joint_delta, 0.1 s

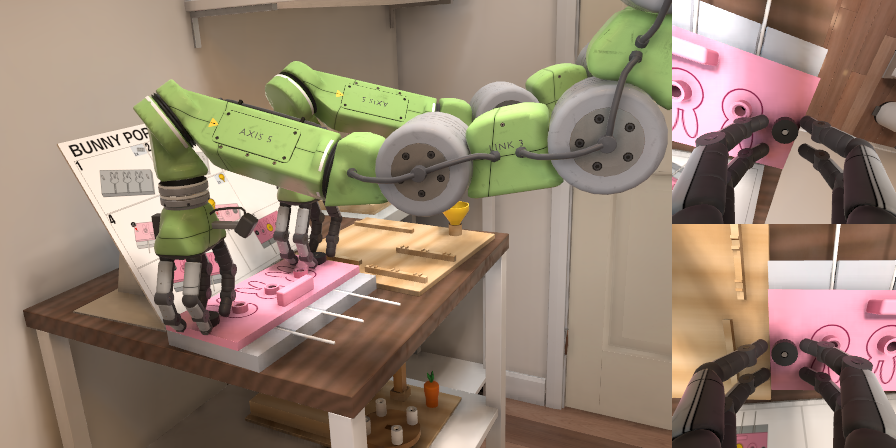R joints -28 36 23 48 129 136 68, 582 64 50, -1 0 -100, 3 100 0, 35, tips 19 -25 147, 18 25 147, -18 25 146, -18 -25 146. L joints 12 17 51 38 50 -135 -38, 592 310 50, 0 0 -100, -23 97 0, 34, tips 18 25 146, 18 -25 147, -18 -25 146, -18 25 146. Torso joints 735. Base. Camera 29 862 396, 51 -81 -30, -86 -51 -7

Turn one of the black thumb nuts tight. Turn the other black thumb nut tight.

R499509506474519473351499t499500500i500500500m500500500r500499500 L506505510476483525714499t500500500i500500500m500500500r500500500 B500500500
